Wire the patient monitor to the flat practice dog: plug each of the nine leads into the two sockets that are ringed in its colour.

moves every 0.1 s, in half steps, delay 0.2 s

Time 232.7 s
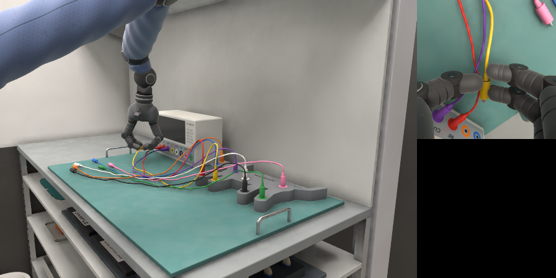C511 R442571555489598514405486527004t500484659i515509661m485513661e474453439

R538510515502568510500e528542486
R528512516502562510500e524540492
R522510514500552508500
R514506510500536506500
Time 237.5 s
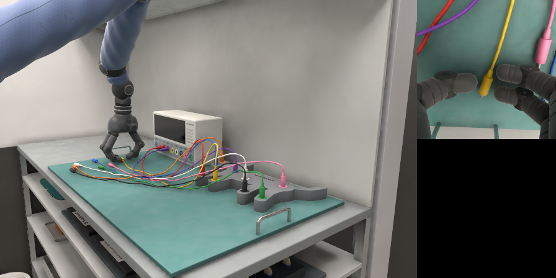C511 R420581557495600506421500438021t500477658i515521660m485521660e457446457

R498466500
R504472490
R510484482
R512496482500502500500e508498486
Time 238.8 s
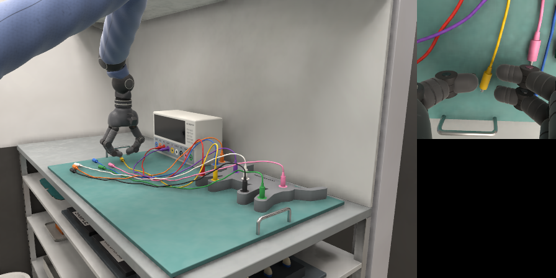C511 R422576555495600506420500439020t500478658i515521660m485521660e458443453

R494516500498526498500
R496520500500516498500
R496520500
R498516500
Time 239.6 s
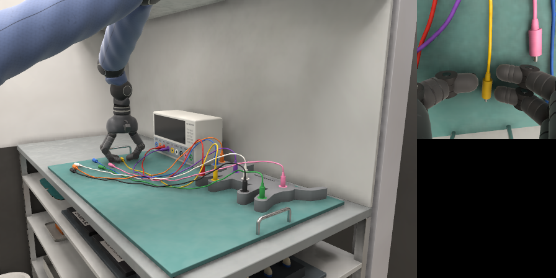C511 R421583555497600507409500458020t500478658i515520660m485521660e460448456

hold
R498500500t500504500i500496500m500496500
Rt500505500m500495500
hold
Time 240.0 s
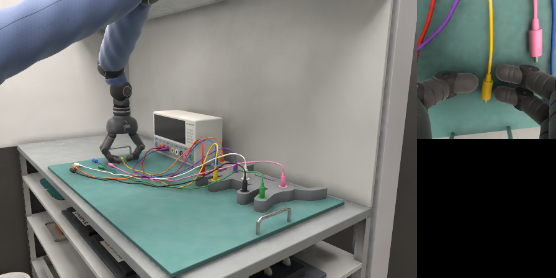C511 R421583555497600507409500458020t500478658i515520660m485521660e460448456

R498500500t500503500i500496501m500495500
Rt500503500i500496501m500495500
Rt500503500i500496501m500495500
R498500500500500500500t500504500i500495500m500495500
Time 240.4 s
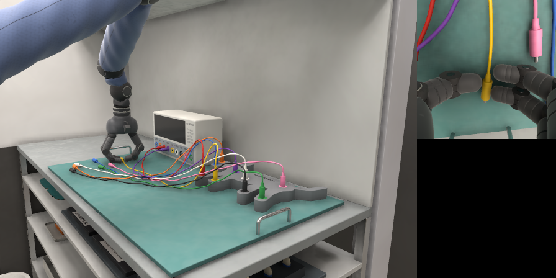C511 R421583555497600507409500458010t500483659i515516659m485515660e460448456

Rt500498500i500495500m500501500
hold
Ri500495500
Ri500495500
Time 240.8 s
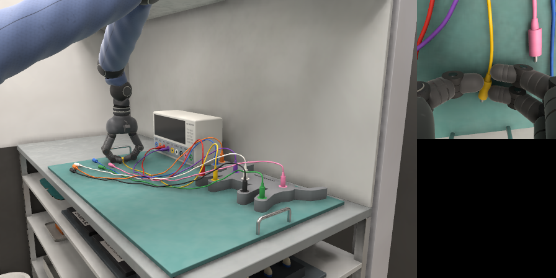C511 R421583555497600507409500458007t500484659i515513660m485513660e460448456

hold
Ri500495500
Ri500495500
Rt500501500i500499500m500499500
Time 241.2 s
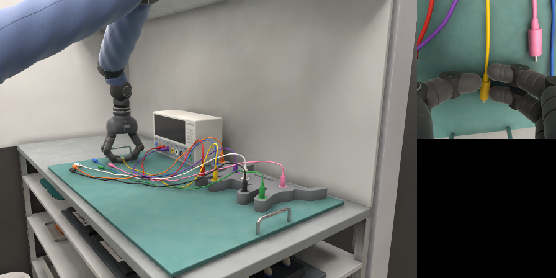C511 R421583555497600507409500458007t500482659i515510660m485514660e460448456

Rt500509496i500495497m500494497
Rt500516491i500490493m500488493
Rt500520488i500485491m500484491
hold
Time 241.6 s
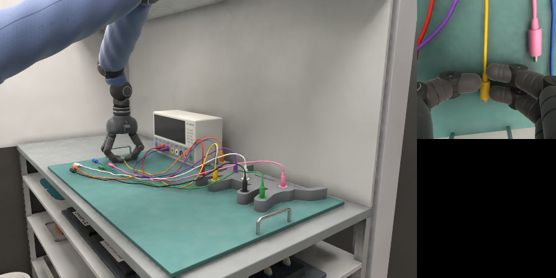C511 R421583555497600507409500458004t500484658i515508660m485513660e460448456

hold
hold
R498494498i500484491
R498486498m500484492
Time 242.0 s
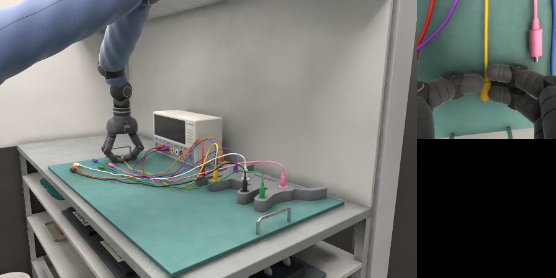C511 R421583555497600507409500458002t500486658i515508659m485513659e460448456

R502472500500506502500i500485491m500485492
R508460500500516502500t500514492i500488493m500488494
R518452500500528504500t500513492i500488494
R530452498500540508500
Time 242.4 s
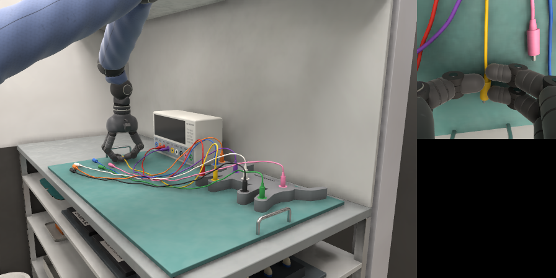C511 R422579555496600507408499461002t500486658i515508660m485512660e461446454

R546462495500552510500e533510457
R556474497502558510500t500515491i500486492m500487493
R562488497502562510500t500517489i500485491m500485492
R568498497500564512500t500519488i500483490m500484491
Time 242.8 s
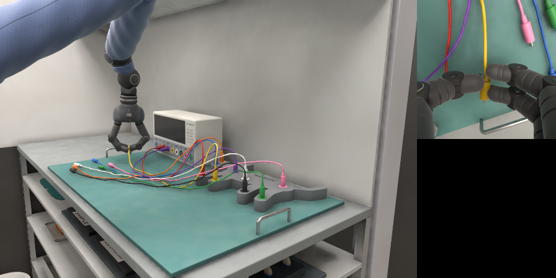C511 R430571554493599510401493492002t500486658i515508660m485512660e467448445

R564506499500562512500e543542465
R556506505502562510500e538538469
R546508509502562510500e534540477
R538510511502562510500e530544484
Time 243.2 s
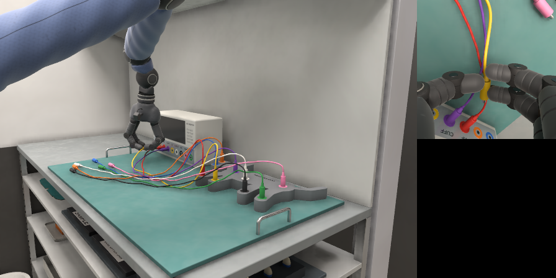C511 R444571554489598515408484537001t500486658i515508661m485512660e476456437

R530510516502556508500e524540492
R522510514500546508500e518534496
R512506510500532506500e512522498
R506504506502520502500
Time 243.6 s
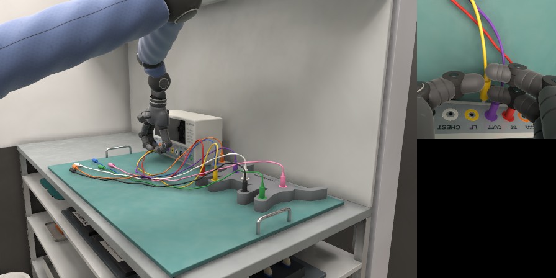C511 R452574557489597520434478572001t500486659i515508661m485512660e481463434

Rt500518488i500484490m500484491
Rt500515491i500487492m500487493
R498496500500500500500t500514492i500488493m500488494
hold
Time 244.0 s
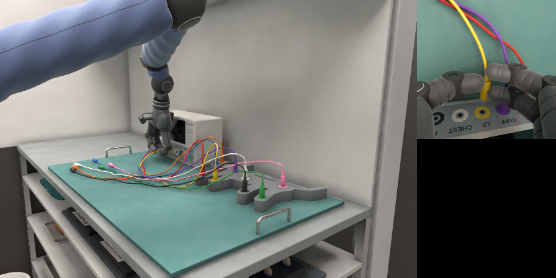C511 R454575558490597522444476579001t500486659i515508661m485512660e482464434

hold
R504498502
R510500506502498498500
R512500510502496498500
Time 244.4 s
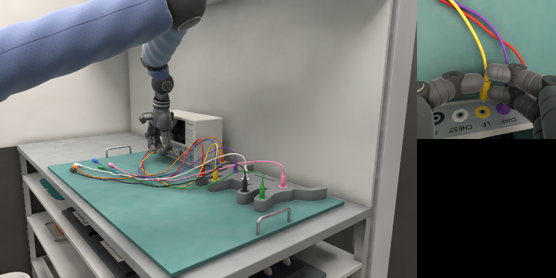C511 R454575558490597522444476579001t500486659i515508661m485512660e482464434

R512500510
R512498510
R512498510500500498500
R510496510
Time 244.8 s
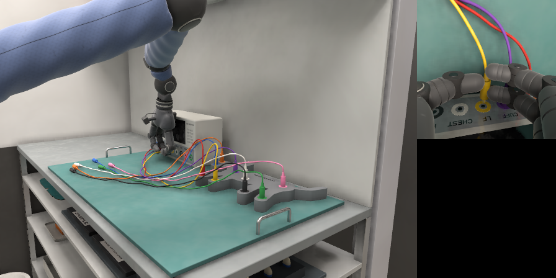C511 R457575560490597523442476578001t500486659i515508661m485512660e482465435

R510496508
R512496508t500516489i500486491m500486492
R512496510t500518488i500484490m500485491
Rt500520487i500483489m500483490
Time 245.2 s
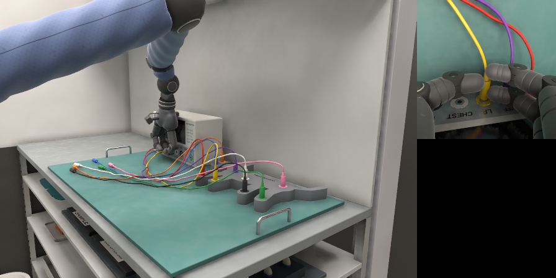C511 R459575562491597523442476578002t500486659i515508661m485512661e482465436

hold
hold
R498498500
hold
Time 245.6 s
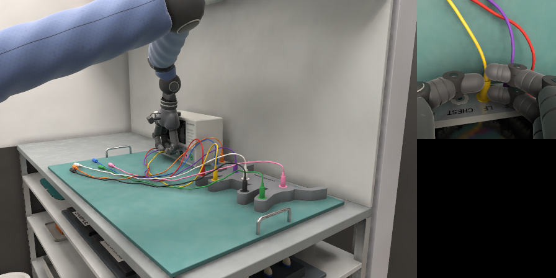C511 R461575563491597523442476578001t500486659i515508661m485512661e481466436

hold
Rt500518488i500485491m500485491
Rt500508494i500496495m500494495
Rt500496499i500508498m500505498
Rt500492501i500513500m500509500
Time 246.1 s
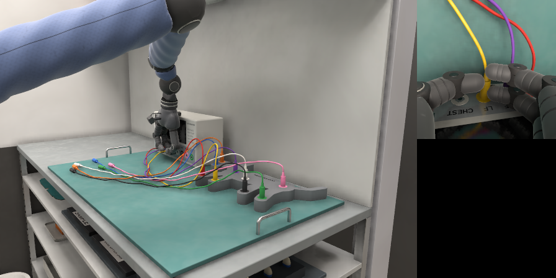C511 R461575563491597523442476578001t500486659i515508661m485512661e482466436

Rt500491501i500513500m500509500
Rt500494500i500508501
Rt500498499i500502500m500502500
hold
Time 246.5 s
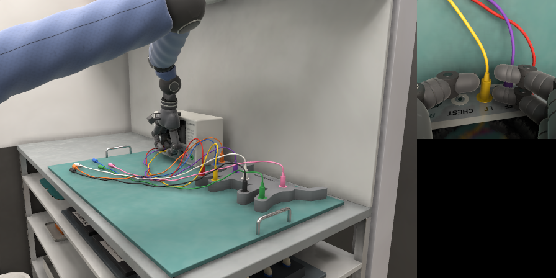C511 R461575563491597523442476578021t500478659i515521660m485521660e481466436

R496498498
R496500498
R496496498
R496490498
R492482494500496500500
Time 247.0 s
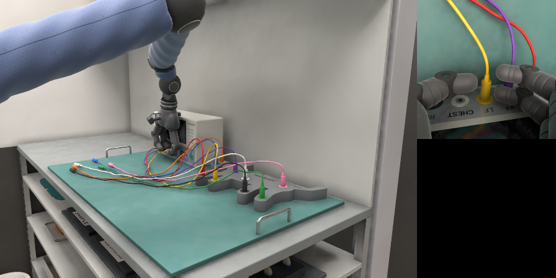C511 R461575562491597523442476578021t500477658i515521660m485521660e482466436

R486472486500490498500e496484490
R470466478500478496500e492474488
R452464471500466496500e490468486
R431470467500454494500
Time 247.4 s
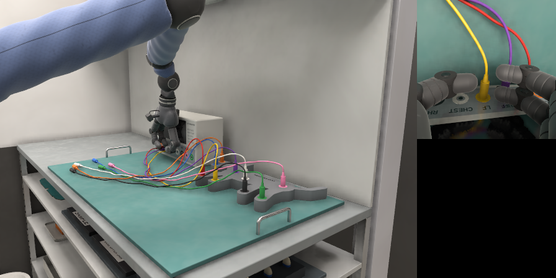C511 R458571560490597522436477573021t500477658i515520660m485521660e481462434

R415478465502442492500
R405490466502436492500
R399498468500432492500e476468516
R397502470500432490500
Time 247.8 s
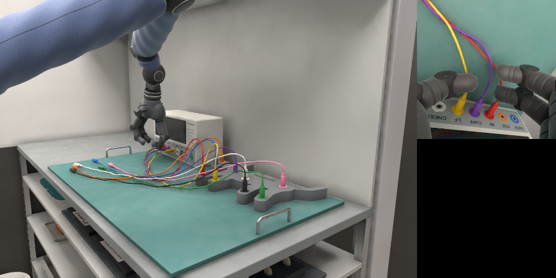C511 R441566553488597519411481542021t500477658i515520660m485521660e478455432

R395502470500434490500
R395502470500434492500e466474531
R397502470500434492500e463470533
R395502470500434492500e459470537
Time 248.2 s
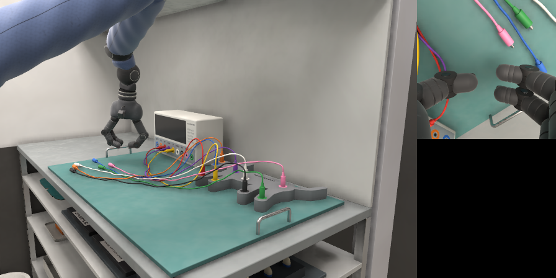C511 R420568546488598513401488494021t500477658i515520660m485521660e470447438

R398502472500434492500e459472541
R402506472500434492500e455474543
R414514475500436492500e455478543
R434522481500440492500e461486541
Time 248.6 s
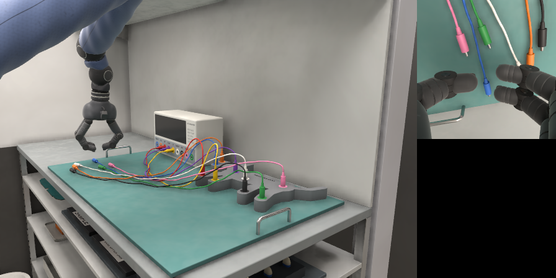C511 R398569540490599508415495448021t500477658i515520660m485521660e460440446

R454524487500446494500e471494534
R474524492500458496500e482500526
R490520496500474498500
R496510498500486498500
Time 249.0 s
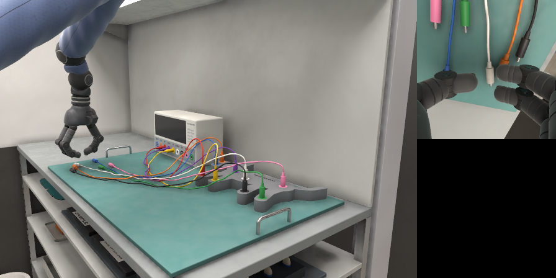C511 R388574537493600504441499419021t500477658i515520660m485521660e453437454

hold
R496498500
hold
hold
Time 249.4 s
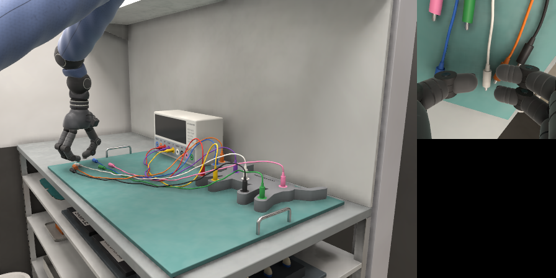C511 R388576536493600504446500416021t500477658i515520660m485521660e452437455

R480504516502500500500
R462510531
R455514533
R458514527e475512540
R470516516
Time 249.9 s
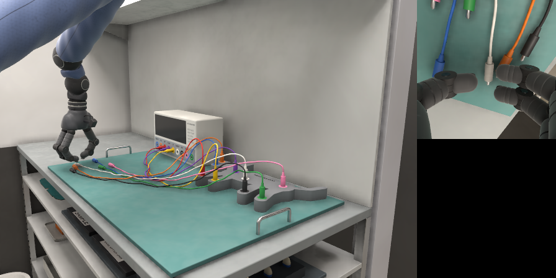C511 R383577541493600505446500416021t500477658i515520660m485521660e448439462

R482516508
R492514502
R498512500
R504508496
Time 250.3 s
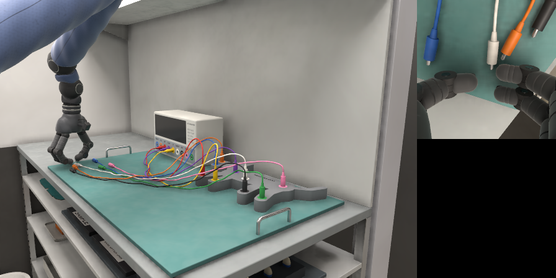C511 R378581544493600504446500416021t500477658i515520660m485521660e446441466

R512502492
R516498488
R518498486
R518498486
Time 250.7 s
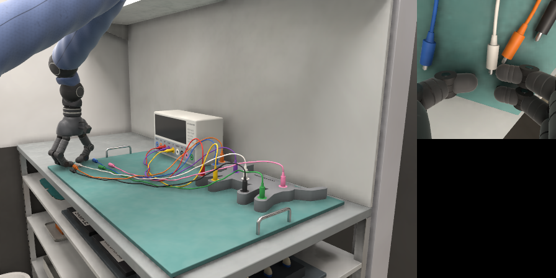C511 R380583543493600505446500416021t500477658i515520660m485521660e448442465

R518498486
R518500484e514498484
R518500484
R516500482i500501501
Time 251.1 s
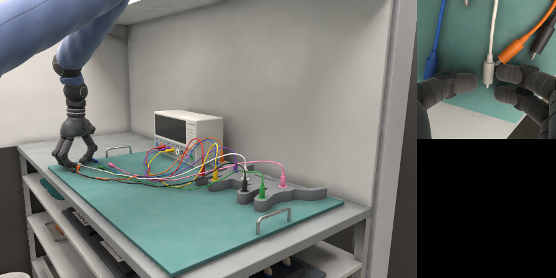C511 R384583540493600505446500416021t500477658i515520660m485521660e451442461

R512502484
R506500488
R502500496i500502502
hold
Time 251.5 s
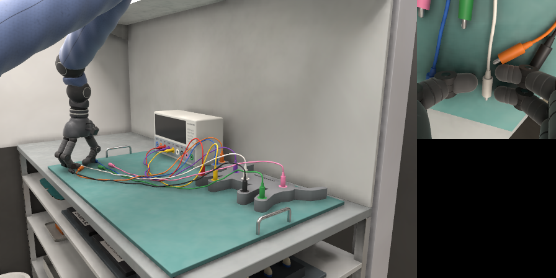C511 R388583537493600505446500416020t500477658i515519659m485521660e453441458

R498500500i500503502
hold
Ri500503502
hold
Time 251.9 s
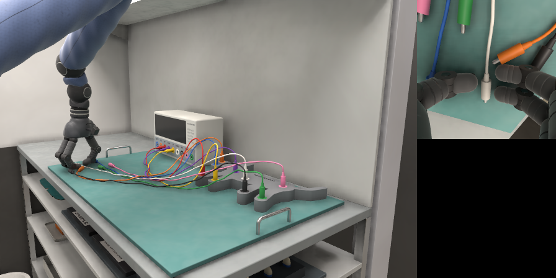C511 R388583536493600504446500416020t500477658i515520659m485521660e453441458

Ri500503503
hold
hold
Ri500504503
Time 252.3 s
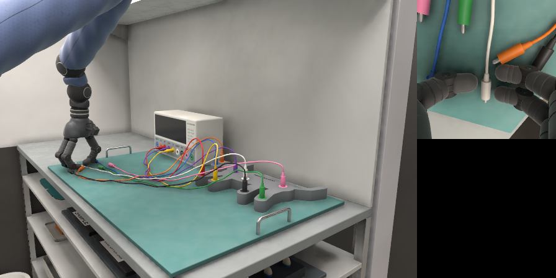C511 R388583536493600504446500416020t500477658i515520659m485521660e453441458

hold
hold
Rt500505500i500496501m500495500
hold
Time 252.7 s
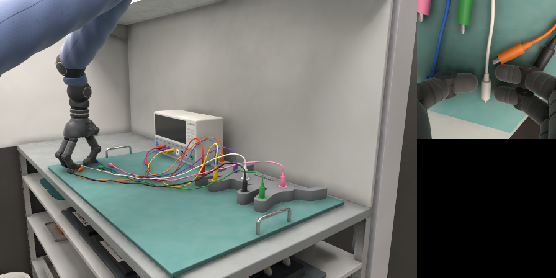C511 R388583536493600504446500416020t500477658i515520660m485521660e453441458

Ri500495500m500495500
Rt500503500i500495500m500495500
Rt500503500i500495500m500495500
Rt500503500m500495500
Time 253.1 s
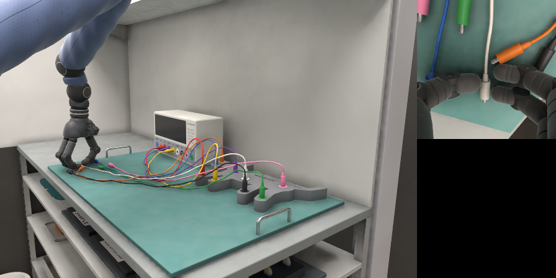C511 R388583536493600504446500416012t500482658i515517660m485516660e453441458

Rt500498500i500496501m500501500
Ri500496501m500501500
Ri500496501
Ri500495500
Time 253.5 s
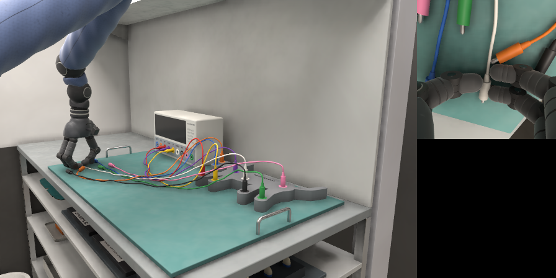C511 R388583536493600504446500416008t500483658i515512660m485514660e453441458

hold
Ri500495500
hold
Ri500496501
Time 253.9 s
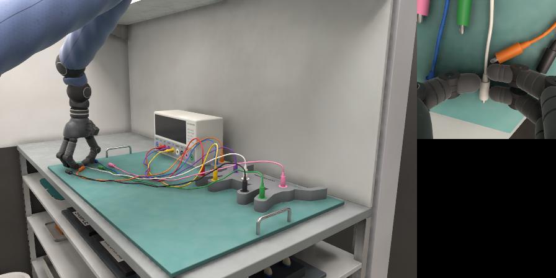C511 R388583536493600504446500416008t500481658i515509659m485514660e453441458

Rt500503499i500499500m500498499
Rt500511495i500494496m500492496
Rt500518490i500488492m500486492
Rt500519488i500485491m500484491
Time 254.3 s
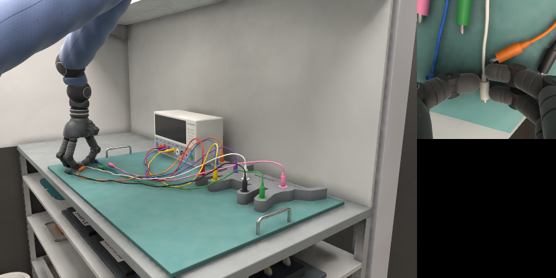C511 R388583536493600504446500416006t500482658i515507660m485514660e453441458

Rt500517490m500485492
Ri500486492
hold
Rt500517490i500485492m500485492
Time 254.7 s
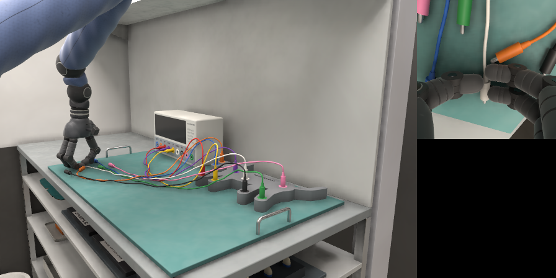C511 R388583536493600504446500416002t500485657i515507659m485512659e453441458

hold
R498498500
R498492500t500518489i500484491m500484491
R502482502500504500500
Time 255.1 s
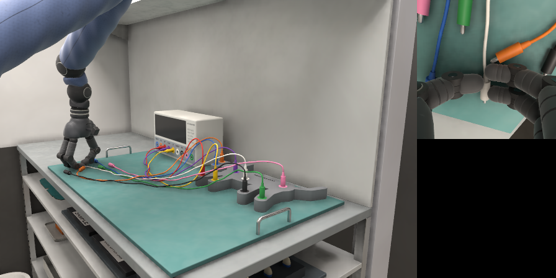C511 R388583536493600505446500416002t500485658i515507660m485512660e453441458

R510468504500510502500t500516491i500486492m500486493
R524456504500522504500t500514492i500488493m500488494
R544452507500536504500e525492454
R562456511498548506500e535500449
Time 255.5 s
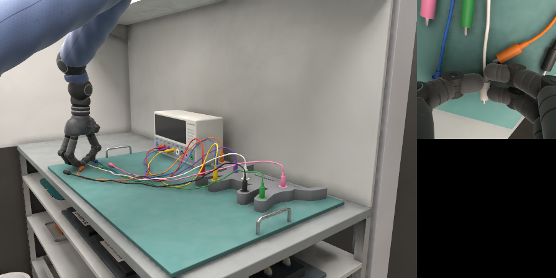C511 R390579537492600505442499419001t500485658i515507660m485512660e456440453

R576466513498558508500t500515491i500487492m500487493e547516447
R588478515498564510500t500517489i500485491m500485492e553528449
R592490515498566510500t500518488i500484490m500484491
R592498515498566508500t500519487m500483490
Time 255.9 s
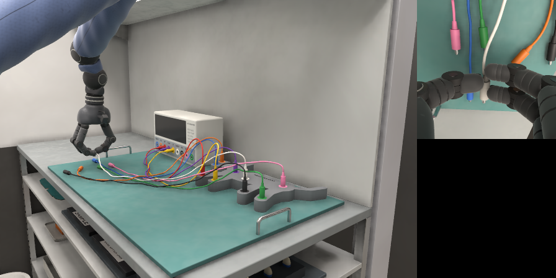C511 R405571539489599508416495446001t500485659i515507660m485512660e464442442

R594500514498566508500i500483490
R594500514498566508500e541538461
R594502514498566508500e535536465
R590502517498566508500e533536467
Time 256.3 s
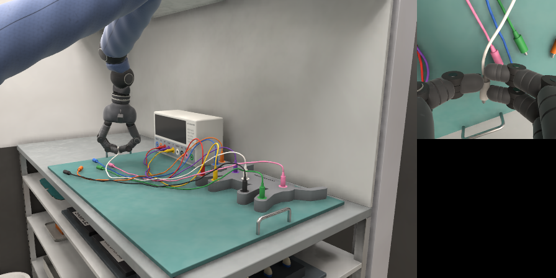C511 R425570542486598512401487491001t500485659i515506660m485511660e475450433

R588502517498566508500e534538471
R580504517498566508500e530540478
R568506519498564508500e524538488
R556510521498562506500e520536494
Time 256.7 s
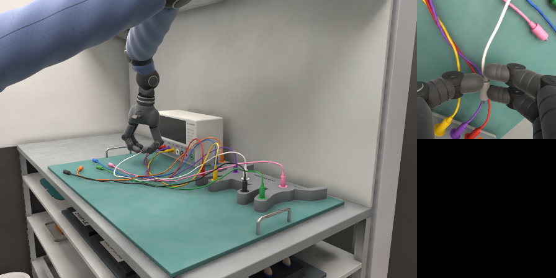C511 R445571546486597517410480539001t500485659i515506660m485511660e481457427

R542512521500554506500e516532502
R526512518500544504500
R514506512500528502500
R506500506500516500500
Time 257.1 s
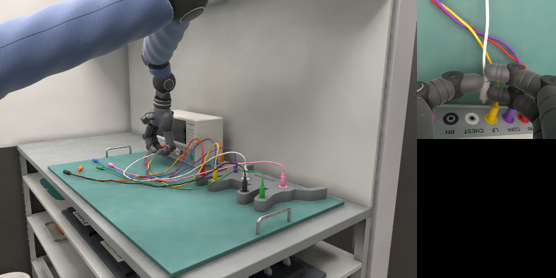C511 R457574550488597522436476573001t500485659i515506660m485511660e484463426

R502498502t500519488i500484490m500484491
R498498500t500516491i500487492m500487493
Rt500515491i500488493
hold
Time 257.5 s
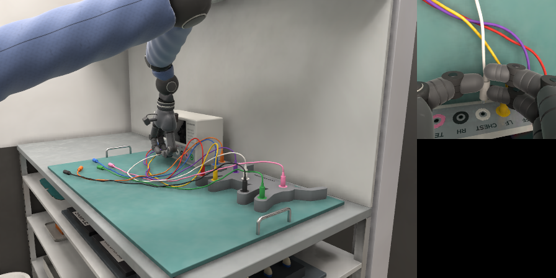C511 R459575551490597523444476579001t500485659i515506660m485511660e485464426

hold
R504498504
R510498510
R514498514
